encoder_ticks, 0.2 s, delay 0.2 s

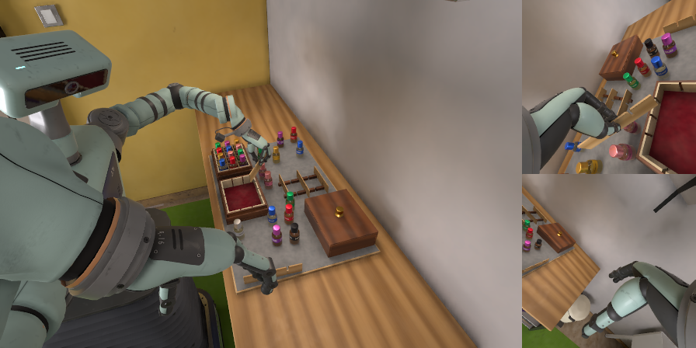R joints -36 101 101 109 150 -126 73, 336 -408 419, 0 0 -100, 100 0 0, 81, tips 13 -10 103, 18 89 104, 3 90 105. L joints 70 68 -50 119 88 -78 58, 516 157 131, 0 1 -100, -85 52 0, 1, tips 12 -30 105, 18 -42 105, 3 -45 105. Torso joints 184. Base. Camera 361 -557 685, 16 75 -64, 96 -27 -7
1634,3197,3196,3284,3759,610,2880,81,13,-10,103,18,89,104,3,90,105,2844,2820,1479,3401,3049,1157,2713,1,12,-30,105,18,-42,105,3,-45,105,184,0,0,2048

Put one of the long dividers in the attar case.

1634,3197,3196,3284,3758,611,2879,81,13,-10,103,18,89,104,3,90,105,2898,2798,1403,3551,2991,965,3157,0,13,-34,104,18,-44,105,4,-44,105,184,0,0,2048
